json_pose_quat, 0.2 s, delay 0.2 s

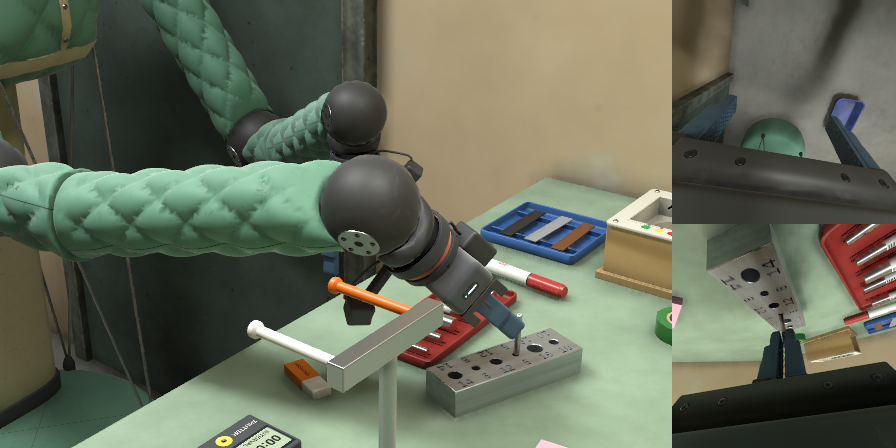R 1092 -199 891, 38 59 -71, -84 54 0, 5. L 727 74 770, 0 0 -100, 0 -100 0, 110. Camera 1438 -976 1355, -53 75 -39, 82 57 -1
{"right": {"position": [1.092, -0.199, 0.891], "rotation": [0.335, -0.442, 0.812, 0.181], "gripper": 0.005}, "left": {"position": [0.727, 0.074, 0.770], "rotation": [0.001, -1.000, 0.000, 0.001], "gripper": 0.110}}

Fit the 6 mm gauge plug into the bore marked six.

{"right": {"position": [1.092, -0.199, 0.887], "gripper": 0.000}}
